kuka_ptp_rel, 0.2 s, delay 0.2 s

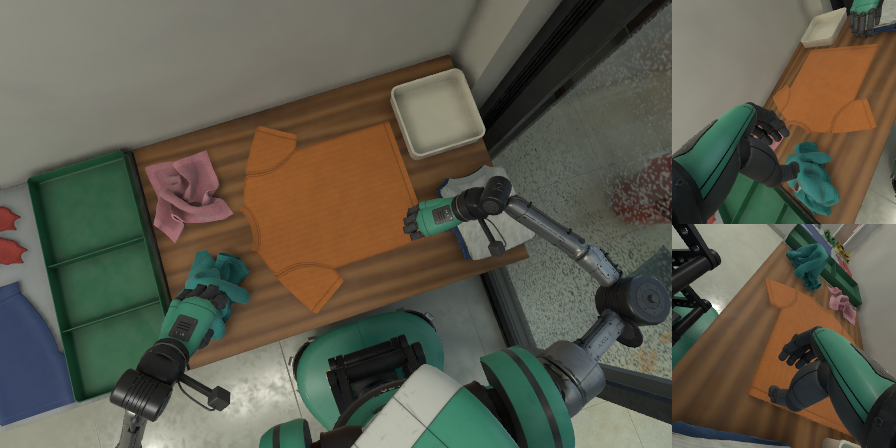R joints 57 72 -50 116 107 -70 -51, 416 -207 103, -1 -1 -100, 7 100 -1, 40, tips 15 20 124, 21 74 125, 4 75 125, -12 77 122, -27 79 109. L joints 33 69 20 132 98 -99 11, 366 274 309, 0 0 -100, -82 57 0, 40, tips 15 -20 124, 21 -74 125, 4 -75 125, -12 -77 122, -27 -79 109. Torso joints 205. Base. Camera 330 50 1164, 16 -5 -99, -30 -95 0

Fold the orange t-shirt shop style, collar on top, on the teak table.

R: PTP_REL {A1 -0.72, A2 -0.27, A3 -0.40, A4 -0.44, A5 -0.54, A6 0.68, A7 -0.63}
R: GRIP(44.5)
L: PTP_REL {A1 -2.78, A2 -2.60, A3 -5.12, A4 2.92, A5 -2.59, A6 3.54, A7 -4.96}
L: GRIP(43.8)
